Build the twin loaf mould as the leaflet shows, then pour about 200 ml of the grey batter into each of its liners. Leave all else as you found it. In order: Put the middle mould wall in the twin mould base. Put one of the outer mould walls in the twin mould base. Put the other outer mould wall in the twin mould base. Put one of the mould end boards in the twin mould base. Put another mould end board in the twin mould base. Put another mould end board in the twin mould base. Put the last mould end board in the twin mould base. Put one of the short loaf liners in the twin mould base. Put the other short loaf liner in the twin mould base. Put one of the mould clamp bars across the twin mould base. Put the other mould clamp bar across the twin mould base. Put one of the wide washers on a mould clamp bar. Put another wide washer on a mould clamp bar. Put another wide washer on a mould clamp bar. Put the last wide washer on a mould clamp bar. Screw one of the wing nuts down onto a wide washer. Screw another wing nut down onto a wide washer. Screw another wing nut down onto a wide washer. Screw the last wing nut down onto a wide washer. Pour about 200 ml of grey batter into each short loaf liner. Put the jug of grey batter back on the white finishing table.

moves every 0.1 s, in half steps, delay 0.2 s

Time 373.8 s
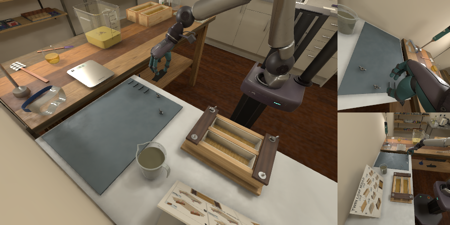C549 R497618413501600501413501451028t515525625i524569626m506568625r490540566l478539559e597529434

R502616501
R503602499
R503578499
R502548501
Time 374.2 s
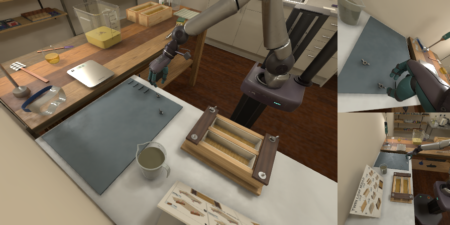C549 R496637413500600500415500448028t515525625i524569626m506568625r490540566l478539559e589535439

hold
hold
hold
hold
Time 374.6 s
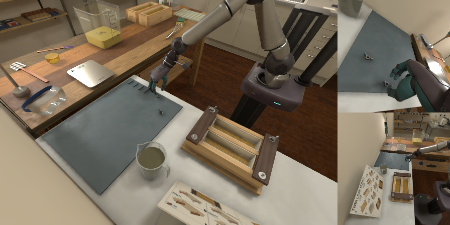C549 R496645413500600500415500448028t515525625i524569626m506568625r490540566l478539559e586538441

hold
hold
R504498500
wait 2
R504498500
hold
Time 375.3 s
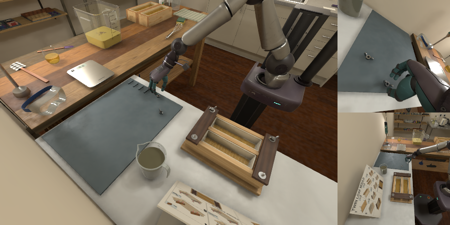C549 R496645413500600500415500448028t515525625i524569626m506568625r490540566l478539559e586538441

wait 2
R500506500
R497516501
R497526501
R497530501
R500534500
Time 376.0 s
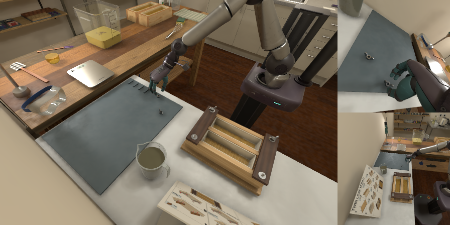C549 R496646413500600500415500448028t515525625i524569626m506568625r490540566l478539559e586538441

R503532499
R503522499
hold
R502504501
